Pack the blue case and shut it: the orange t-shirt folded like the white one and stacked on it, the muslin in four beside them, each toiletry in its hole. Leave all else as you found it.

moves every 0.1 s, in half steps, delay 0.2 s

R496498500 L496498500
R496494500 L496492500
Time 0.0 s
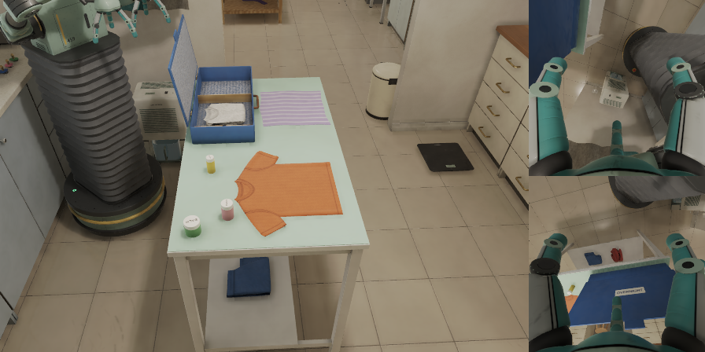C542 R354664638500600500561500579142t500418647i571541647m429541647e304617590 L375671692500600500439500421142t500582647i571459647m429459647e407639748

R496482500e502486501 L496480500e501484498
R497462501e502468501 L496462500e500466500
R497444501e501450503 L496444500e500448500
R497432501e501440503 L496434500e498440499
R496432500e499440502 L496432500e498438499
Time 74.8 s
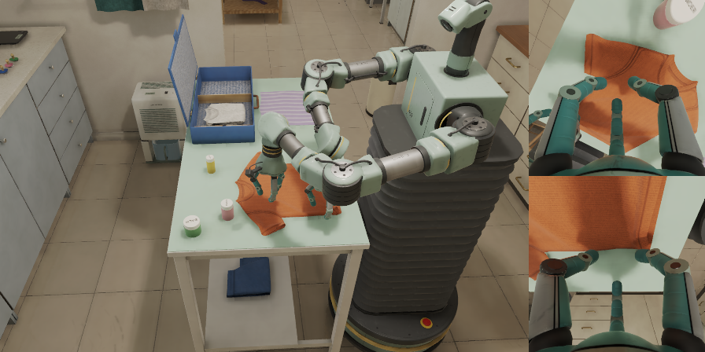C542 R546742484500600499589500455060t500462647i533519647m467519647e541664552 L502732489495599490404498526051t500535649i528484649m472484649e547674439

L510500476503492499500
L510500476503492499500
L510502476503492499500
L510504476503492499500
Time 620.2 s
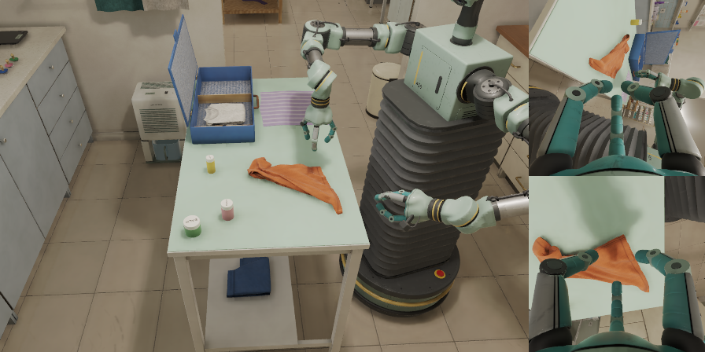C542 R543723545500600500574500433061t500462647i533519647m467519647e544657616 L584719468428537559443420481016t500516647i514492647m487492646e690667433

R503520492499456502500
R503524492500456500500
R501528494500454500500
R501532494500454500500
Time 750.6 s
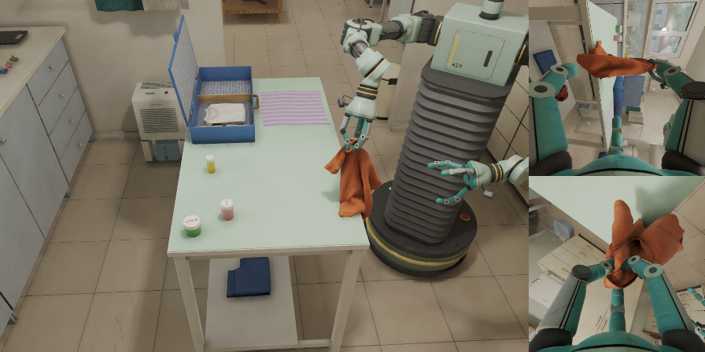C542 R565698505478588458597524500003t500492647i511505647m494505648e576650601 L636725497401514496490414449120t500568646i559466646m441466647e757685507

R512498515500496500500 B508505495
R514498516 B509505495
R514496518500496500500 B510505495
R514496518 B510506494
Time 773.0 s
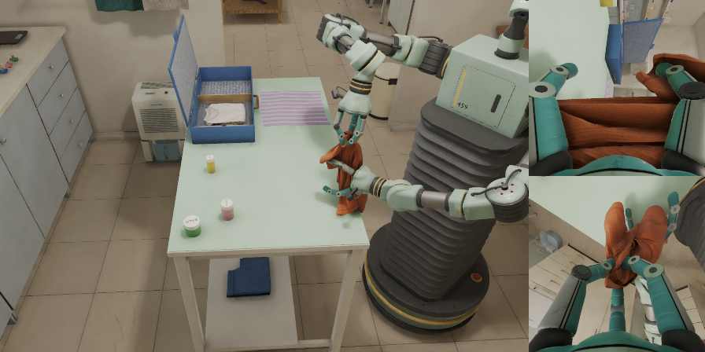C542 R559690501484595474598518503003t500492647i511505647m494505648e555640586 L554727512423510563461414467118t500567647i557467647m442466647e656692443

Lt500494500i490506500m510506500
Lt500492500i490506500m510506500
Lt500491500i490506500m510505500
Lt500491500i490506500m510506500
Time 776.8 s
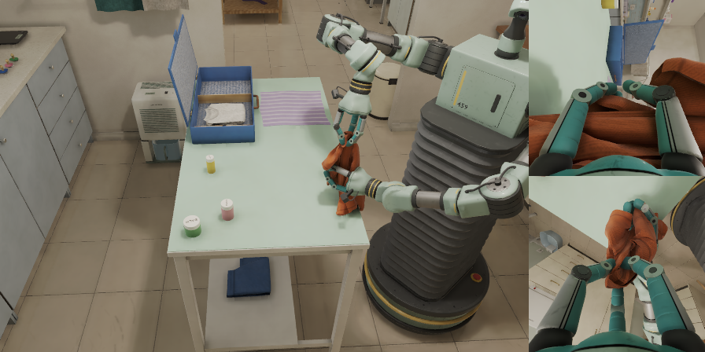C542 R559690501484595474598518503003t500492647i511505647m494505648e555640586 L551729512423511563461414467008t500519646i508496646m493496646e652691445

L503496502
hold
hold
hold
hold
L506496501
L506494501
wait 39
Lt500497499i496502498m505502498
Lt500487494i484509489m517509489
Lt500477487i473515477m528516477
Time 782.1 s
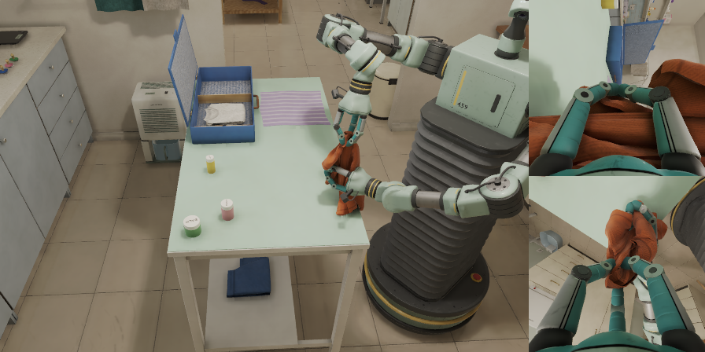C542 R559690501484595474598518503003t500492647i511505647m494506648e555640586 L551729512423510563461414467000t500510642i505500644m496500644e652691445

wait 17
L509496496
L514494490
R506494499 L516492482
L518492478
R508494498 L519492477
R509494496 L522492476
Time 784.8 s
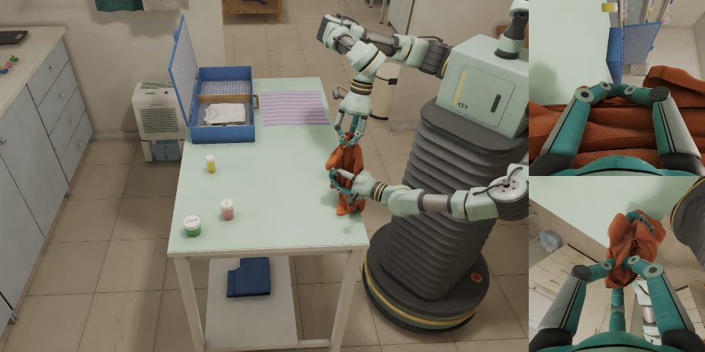C542 R560690501484595474598518503003t500492647i511505647m494506648e555640585 L554728507423510563462414467000t500509642i505500644m496500644e656689441

R526500485 L536496473
R532504480 L537496471
R540506473 L540498470
R543508468 L541500472
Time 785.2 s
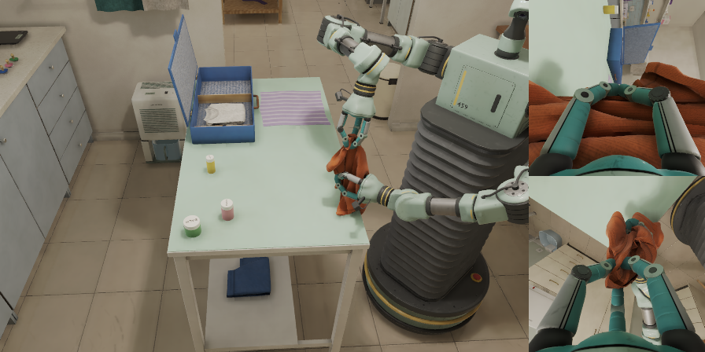C542 R562690499484595474598518503003t500492647i511505647m494506648e555640583 L559728502423510563461414467000t500509642i505500644m496500644e660688437

R546510468 L543500473
R546512468 L542500474
R542514470 L539502475
R539516472 L536504476
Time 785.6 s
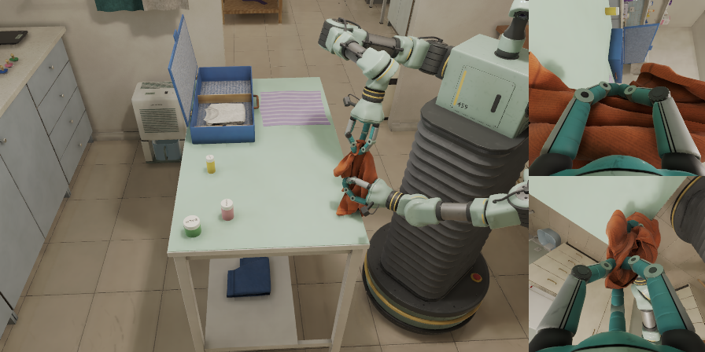C542 R568693494484595474598518503003t500492647i511505647m494506648e556640576 L564728497423511563461414467000t500509642i505500644m496500644e665687433

R534520476 L536510476
R534522479 L535514477
R532524480 L534518479
R532526480 L532520480
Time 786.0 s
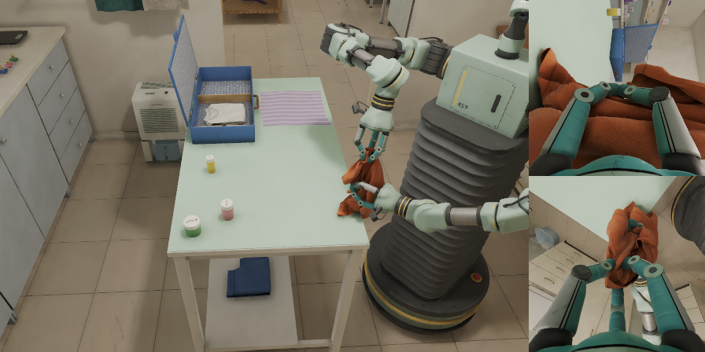C542 R574696489484595474598518503003t500492647i511505647m494506648e557642570 L570729493423510563462414467000t500509642i505500644m496500644e670686430

R528528482 L529522480
R527528484 L526524481
R523528486 L525524483m532516469
R523526486 L523522486
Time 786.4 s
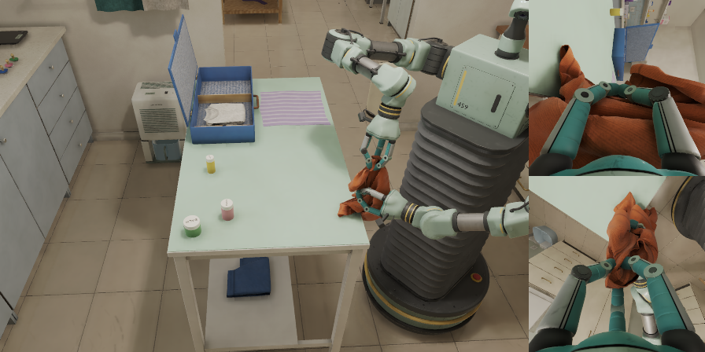C542 R579701486484595474598518503003t500492647i511505647m494506648e557644564 L574733490423510563462414467000t500509642i505500644m496500644e674688429

R519526488 L522522488
R518526490 L519524488
R515526491 L516524489
R514526492 L515522491
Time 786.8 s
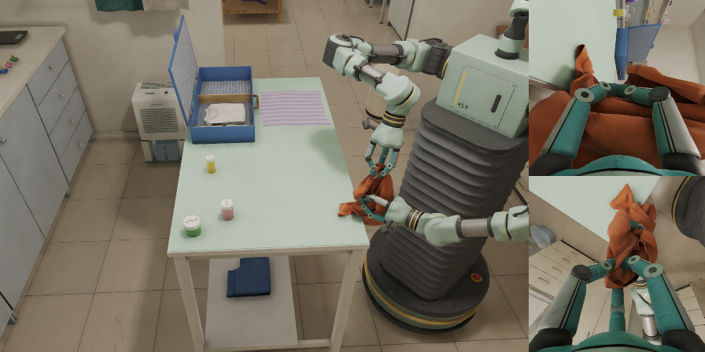C542 R582706483484595474598518503003t500492647i511505647m494506648e558647560 L578737487423510563462414467000t500509642i505500644m496500644e676689428

R511524493 L514522490
R510522495 L514522492
R510520495 L511520493
R509518496 L510518495
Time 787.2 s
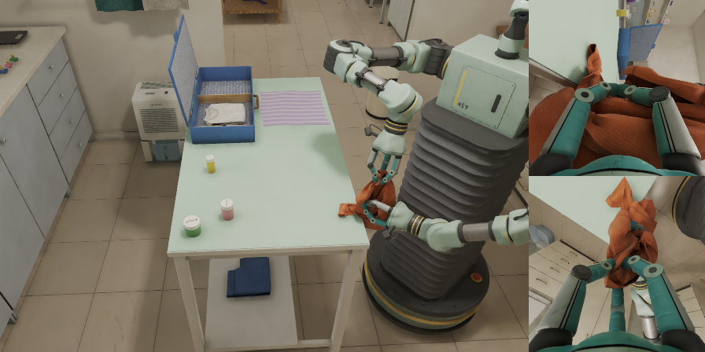C542 R584710482484595474598518503003t500492647i511505647m494506648e558650558 L579741485423510563462414467000t500509642i505500644m496500644e677691428

hold
hold
R504498500
L506500499
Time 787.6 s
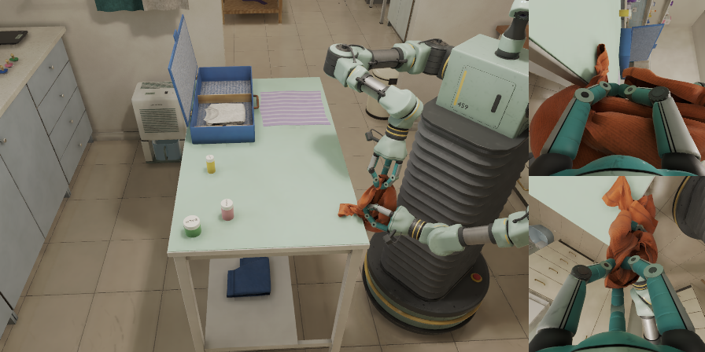C542 R585714481484595474598518503003t500492647i511505647m494506648e559653556 L581744485423510563462414467000t500509642i505501644m496500644e677693429

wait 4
R503498499
hold
hold
hold
R502496501
hold
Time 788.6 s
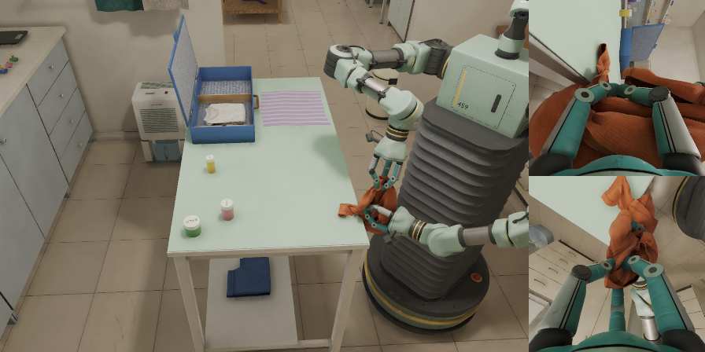C542 R585714480484595474598518503003t500492647i511505647m494506648e559653556 L581745484423510563462414467000t500509642i505501644m496500644e677693429

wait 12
R506494499508502505500 L506498499
R508494495516504512500 L508498495
R511492493523504517500 L510498495
R511494493524504518500 L511498493
R511492493525504516500 L511498493
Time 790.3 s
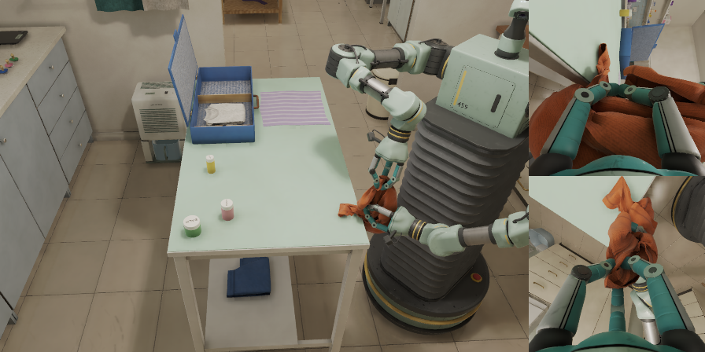C542 R585714480480596479598521503003t500492647i511505647m494505648e560651553 L581745484423510563462414467000t500509642i505501644m496500644e677693429

R510492495525504516500 L511498493
R507492497518504513500
R506494499
hold
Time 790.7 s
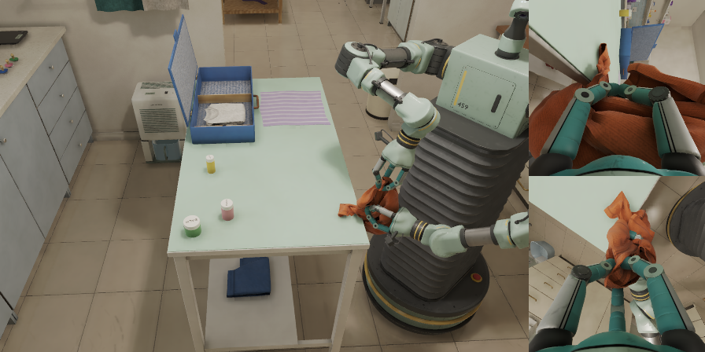C542 R586714479472596493596529505003t500492647i511505647m494505648e566645544 L582745484423510563462414467000t500509642i505501644m496500644e678693428

hold
hold
hold
hold
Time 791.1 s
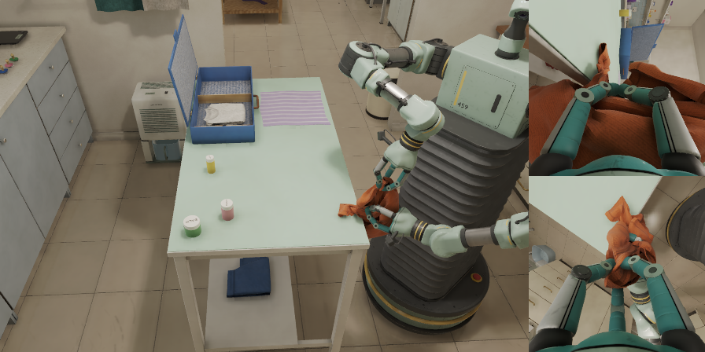C542 R586714479469595495595531505003t500492647i511505647m494505648e568644541 L582745484423510563462414467000t500509642i505501644m495500644e678693428

hold
R507494500 L511500493
R508492498 L515500491
L515500491
hold
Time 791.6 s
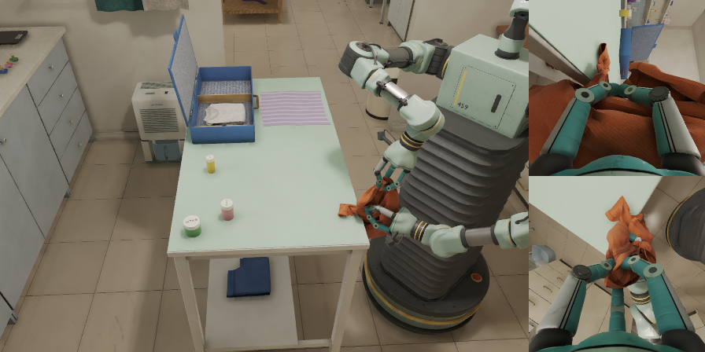C542 R586714479469595495595531505003t500492647i511505647m494505648e568644540 L582744483423510563462414467000t500509642i505501644m495500644e678693428

hold
R504494500 L509500494
hold
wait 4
R508494498 L512500491
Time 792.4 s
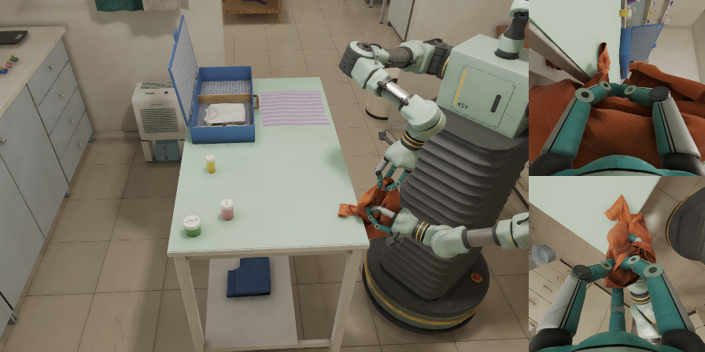C542 R587713479469595495595531504003t500492647i511505647m494505648e569643540 L583744483423510563462414467000t500509642i505501644m495500644e679693427

R512494496 L517500487
hold
hold
hold
hold
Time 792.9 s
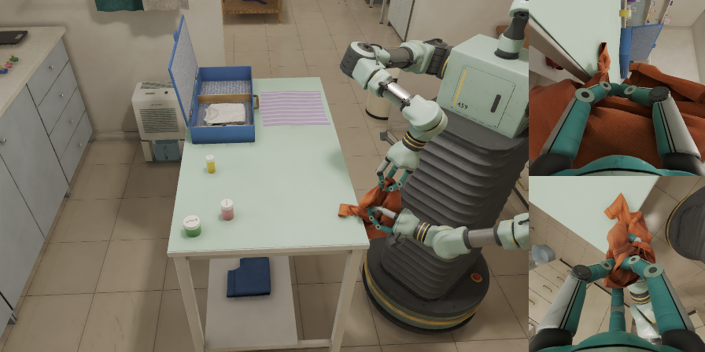C542 R588713478469595495595531504003t500492647i511505647m494505648e569643539 L584744482423510563462414467000t500509642i505501644m495500644e680692427

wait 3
R508494498 L516500489
R510492495 L521500485
hold
hold
L514502490
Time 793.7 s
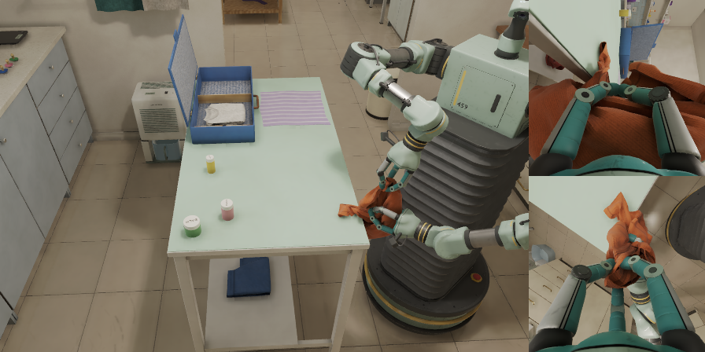C542 R588713478469595495595531504003t500492647i511505647m494505648e570643539 L584744482423510563462414467000t500509642i505501644m495500644e680692427

hold
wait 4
R509492496 L517502487
R513492494 L522502483
R513492494
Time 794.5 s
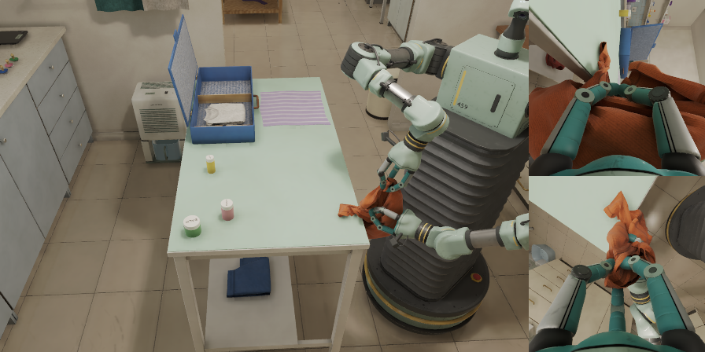C542 R589713478469595495595531504003t500492647i511505647m494505648e570643538 L585744481423510563462414467000t500509642i505501644m495500644e681692427

hold
hold
hold
hold
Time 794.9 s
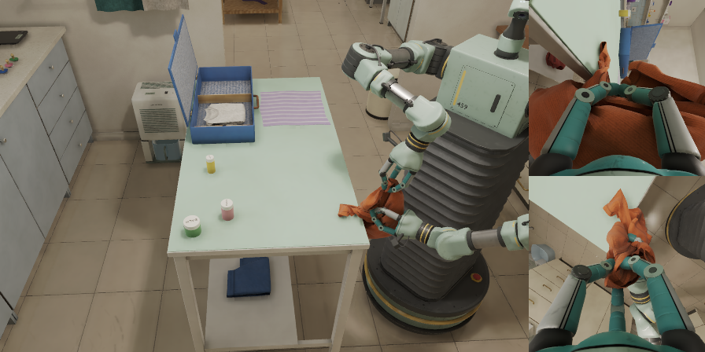C542 R590713477469595495595531504003t500492647i511505647m494505648e571643537 L585744481423510563462414467000t500509642i505501644m495500644e682692426

hold
hold
R509492496 L521504485
R511490493 L526504481
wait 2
R508492498
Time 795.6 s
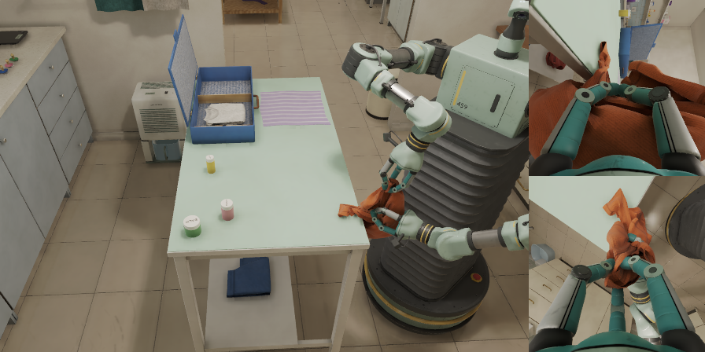C542 R590713477469595495595531505003t500492647i511505647m494506648e571643537 L586744481423510563462414467000t500509642i505501644m495500644e682692426

Li467515469
hold
hold
hold
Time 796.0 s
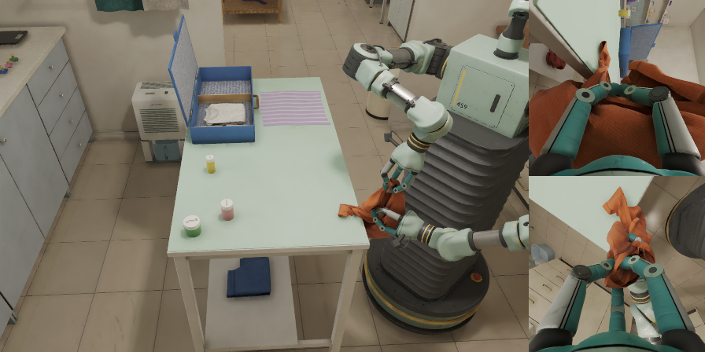C542 R590713476469595495595531504003t500492647i511505647m494506648e571643536 L586744480423509563462414467000t500510642i505501644m495501645e682692426

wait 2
R508492498 L522504483
R509492496 L524504480
hold
Lt500479486
hold
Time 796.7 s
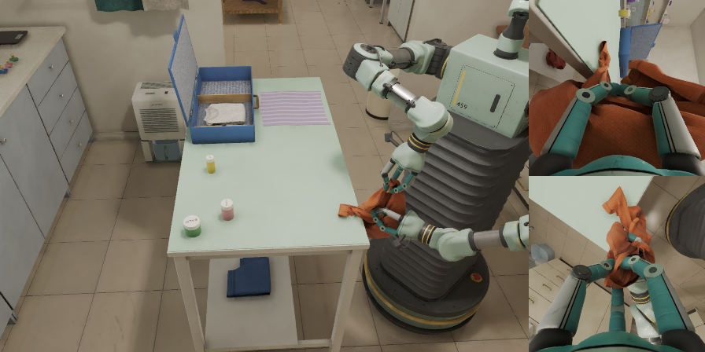C542 R591713476469595495595531504003t500492647i511505647m494506648e572643536 L587744480423509563462414467000t500510642i505501644m495501645e683691426

hold
Lm534516468
hold
R508490498 L522504483i467515468
R509490496 L526504481m534516467
R512488496
L524504480
hold
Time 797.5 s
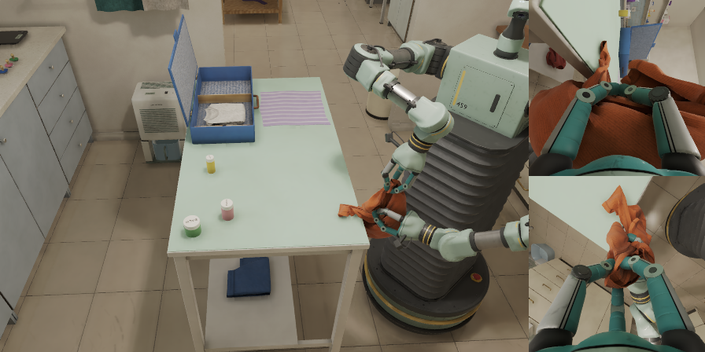C542 R591713476469595495595531504003t500492647i511505647m494506648e572643536 L587744480423509563462414467000t500510643i505501645m495501645e683691425

hold
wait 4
R509492496 L526506481
R510492495 L528506477
hold
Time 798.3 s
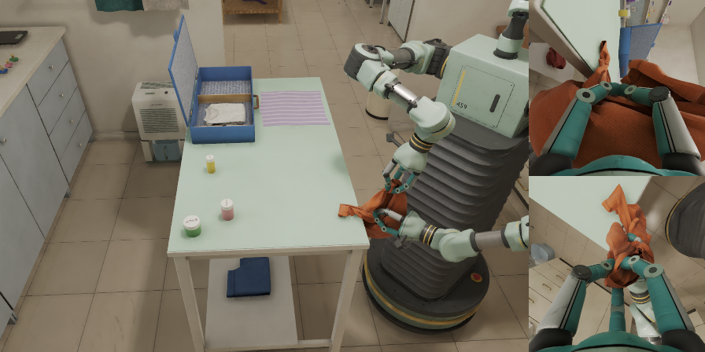C542 R592712475469595495595531504003t500492647i511505647m494506648e572643535 L587744479423509563462414467000t500510643i505502645m495501645e684691425

hold
hold
hold
R508488498 L528504477
R511488497 L529504476
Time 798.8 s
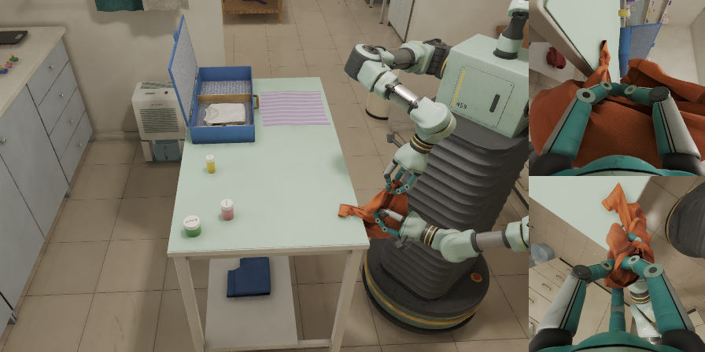C542 R592713475469595495595531504003t500492647i511505647m494506648e573643534 L588744479423509563462414467000t500510643i505502645m495501645e684691425

L529506476
R509490496 L528506477
hold
hold
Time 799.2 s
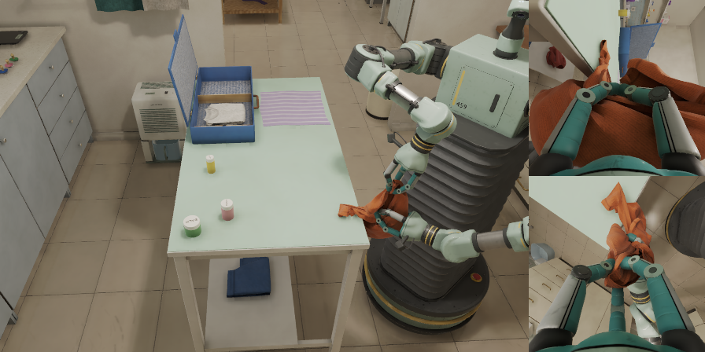C542 R592712475469595495595531504003t500492647i511505647m494506648e573643534 L588744479423509563462414467000t500510643i505502645m495501645e685691425

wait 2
R508490498514502500500
R509488496526504500500 L526508476
R511488493536506499500
R511488493536506499500 L528508475
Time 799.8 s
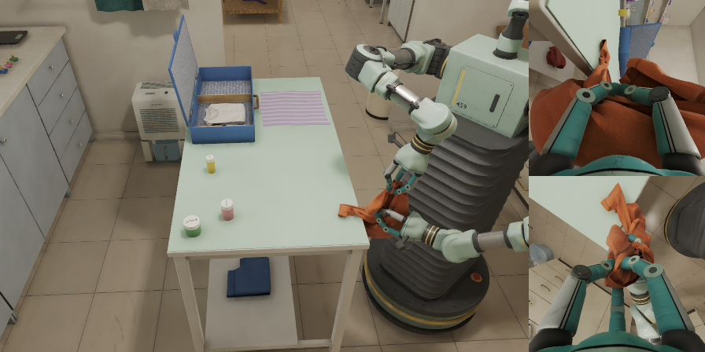C542 R592713475470595498595530505003t500492647i511505647m494506648e574643534 L589744479423509563462414467000t500510643i505502645m495501645e685691425

R510488495529504499500
hold
hold
hold
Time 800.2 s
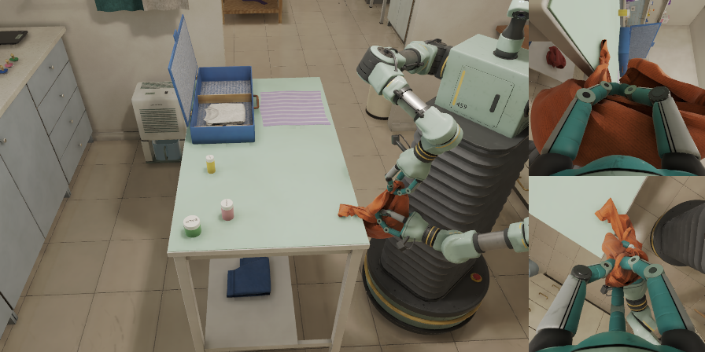C542 R593712474471594516596528508003t500492647i511506647m494506648e581641526 L589744478423509563462414467000t500510643i505502645m495501645e685691424

hold
hold
hold
hold
hold
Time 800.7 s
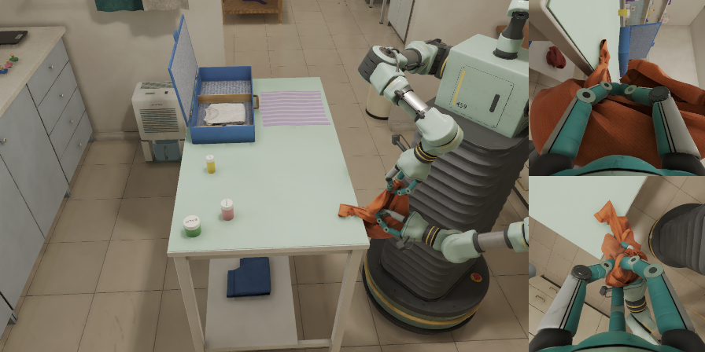C542 R593712475471594518596528508003t500492647i511506647m494506648e582641525 L589743478423509563462414467000t500510643i505502645m495501645e685691424

hold
R509488496 L528508475
R510488495 L530508474
hold
hold
Lt500478485
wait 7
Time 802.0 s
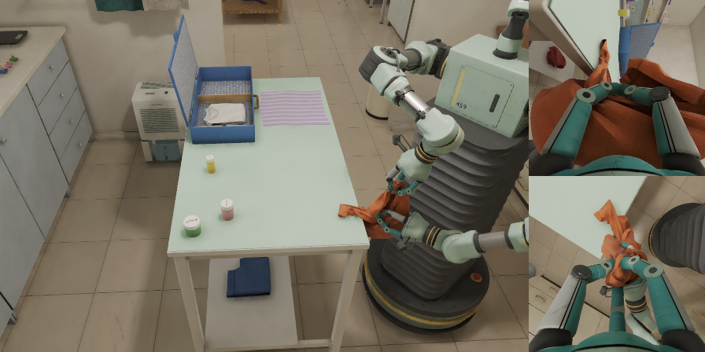C542 R593712474471594518596528508003t500492647i511506648m494506648e582641525 L589743478423509563462414467000t500510643i505502645m494501645e685690424

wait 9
B500503500
B498512500
B496521500
B496521500
Li466514467m536516465 B498512501
L532510471
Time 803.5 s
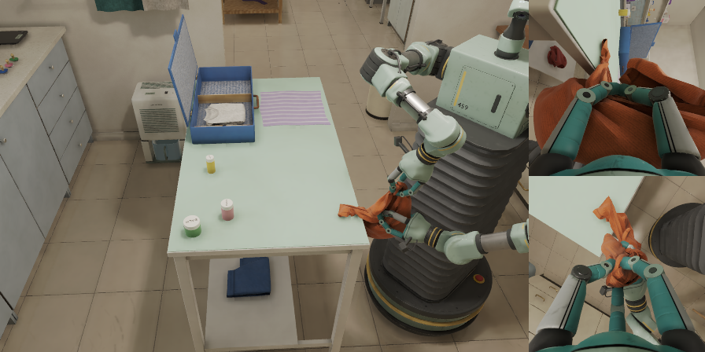C542 R596713472472594518596527508003t500492647i511506648m494506648e586641522 L591743477423509564462414467000t500510643i506502645m494501646e688690422

hold
hold
hold
hold
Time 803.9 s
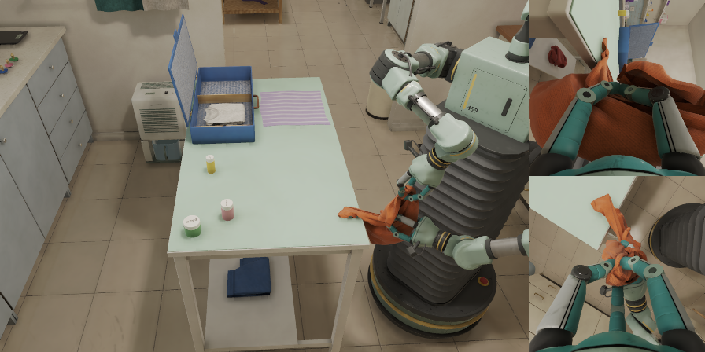C542 R599713469471594518596528508003t500492647i511506648m494506648e588641520 L595743474423509563462414467000t500510643i506503645m493502646e691690420

hold
hold
R506488499
hold
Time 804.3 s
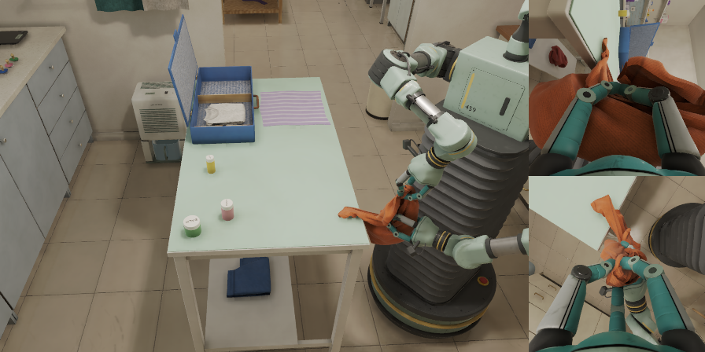C542 R600712469471594518596528508003t500492647i511506648m494506648e588641520 L595743473423509563462414467000t500510643i506503645m493502646e691690420

hold
hold
R507496497 L506496499500500500500
R506496499 L506496499
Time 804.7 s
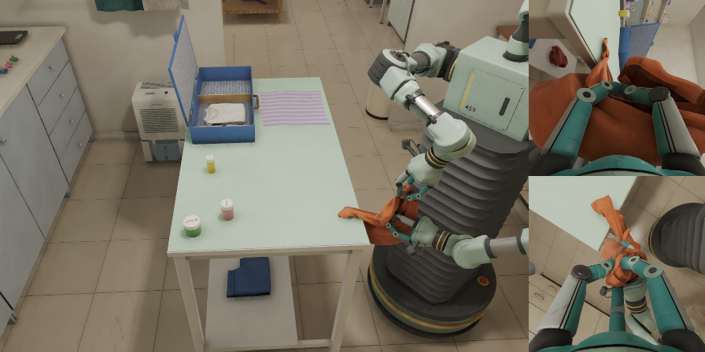C542 R599712469471594518596528508003t500492647i511506648m494506648e588641520 L595743474423509563462414467000t500510643i506503645m493502646e691690419

hold
hold
hold
hold
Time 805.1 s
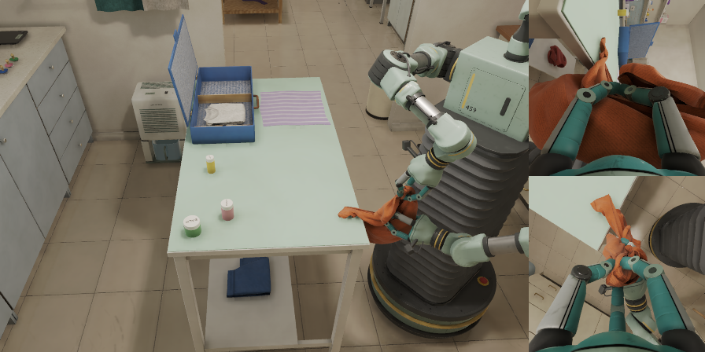C542 R599713469471594518596528508003t500492647i511506648m494505648e588641520 L594742475423509564462414467000t500509643i506502645m493502646e690690420

hold
hold
hold
hold
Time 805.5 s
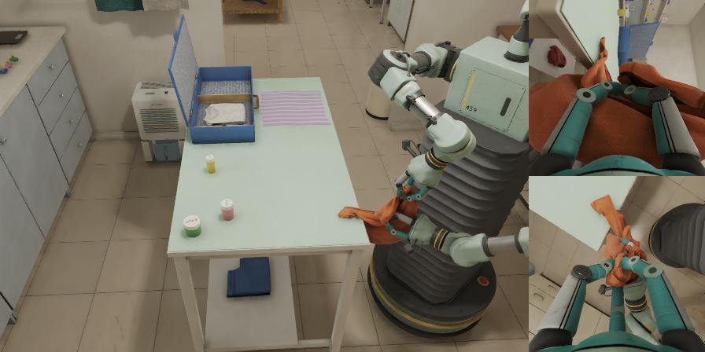C542 R599713469471594518596528508003t500492647i511506648m494505648e588641520 L594742475423509564462414467000t500509643i506502645m493502646e690690420

hold
hold
R507494500 L527508479
R507498500 L536514473
L537514471
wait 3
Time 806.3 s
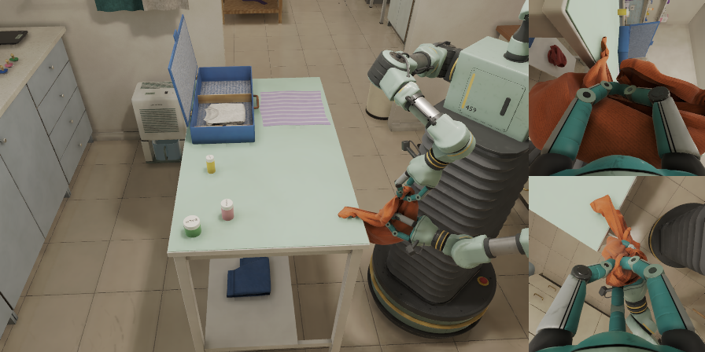C542 R599714470471594518596528508003t500492647i511506648m494505647e587642520 L595743474424509564462414467000t500509643i506502645m493502646e691691420

hold
hold
hold
hold
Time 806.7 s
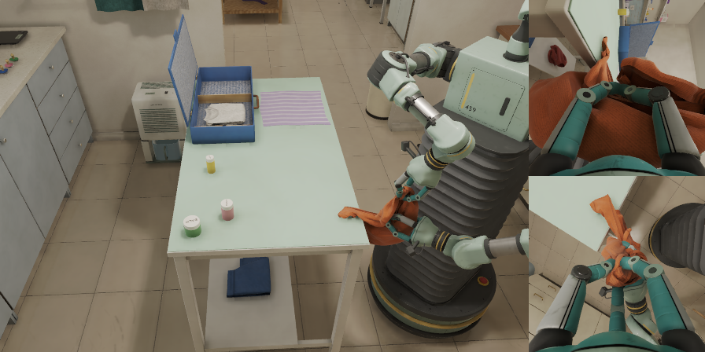C542 R599714470471594518596528508003t500492647i511506648m494505647e588642520 L595743474424508564462414467000t500509643i506502645m493502646e691691420

B499508500
B497518500
B496523500
R518490490 L536506468500498500500 B497516500
Ri461478463 Lt500478485m538515463
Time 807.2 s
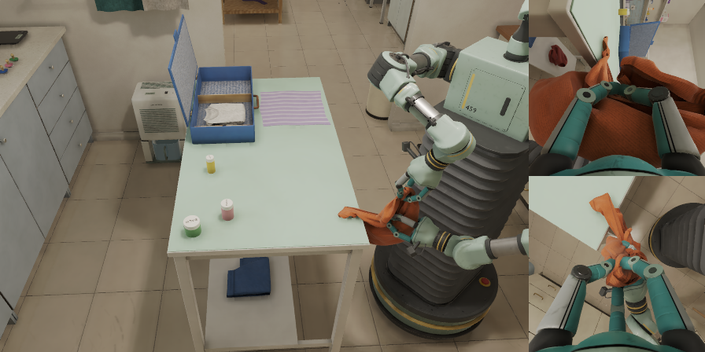C542 R600714469472594518596527508003t500492647i511506648m494505648e590642518 L596743473424509564462414467000t500509642i506502645m493502646e693691418

hold
hold
Li465514467
hold
